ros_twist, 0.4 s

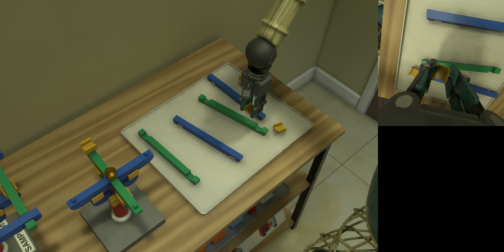R 545 -283 115, 0 -1 -100, 89 -45 1, 31. Base. Camera 420 650 1147, 22 -59 -78, -94 -34 0

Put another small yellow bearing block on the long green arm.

twist: {linear: {x: 0.069, y: 0.215, z: 0.082}, angular: {x: 0.00, y: 0.00, z: -0.03}}
gripper: {position: 0.021}
cmd_vel: {linear: {x: 0.000, y: 0.000}, angular: {z: 0.000}}
